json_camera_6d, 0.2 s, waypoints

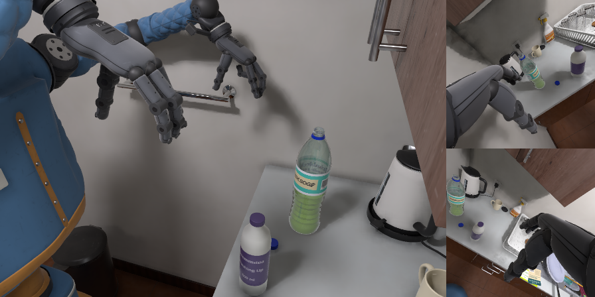R -119 -44 485, 0 85 53, 95 17 -27, 96, tips 17 -13 122, 29 106 124, 6 107 125, -18 107 121. L 37 -158 919, -4 89 45, -93 -20 32, 96, tips 17 13 122, 29 -106 123, 6 -107 125, -13 -40 67. Camera 717, 0 -85 -53
{"right": {"position": [-0.119, -0.044, 0.485], "rotation": [0.318, -0.499, 0.806, 0.948, 0.168, -0.270], "gripper": 0.096, "thumb": [0.017, -0.013, 0.122], "index": [0.029, 0.106, 0.124], "middle": [0.006, 0.107, 0.125], "ring": [-0.018, 0.107, 0.121]}, "left": {"position": [0.037, -0.158, 0.919], "rotation": [-0.373, 0.404, -0.835, -0.927, -0.198, 0.319], "gripper": 0.096, "thumb": [0.017, 0.013, 0.122], "index": [0.029, -0.106, 0.123], "middle": [0.006, -0.107, 0.125], "ring": [-0.013, -0.040, 0.067]}}

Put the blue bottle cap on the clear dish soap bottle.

{"right": {"position": [-0.119, -0.044, 0.485], "rotation": [0.318, -0.499, 0.806, 0.948, 0.168, -0.270], "gripper": 0.096, "thumb": [0.017, -0.013, 0.122], "index": [0.029, 0.106, 0.124], "middle": [0.006, 0.107, 0.125], "ring": [-0.018, 0.107, 0.121]}, "left": {"position": [0.045, -0.124, 0.913], "rotation": [-0.405, 0.389, -0.827, -0.913, -0.213, 0.347], "gripper": 0.096, "thumb": [0.017, 0.013, 0.122], "index": [0.029, -0.106, 0.123], "middle": [0.006, -0.107, 0.125], "ring": [-0.013, -0.040, 0.067]}}
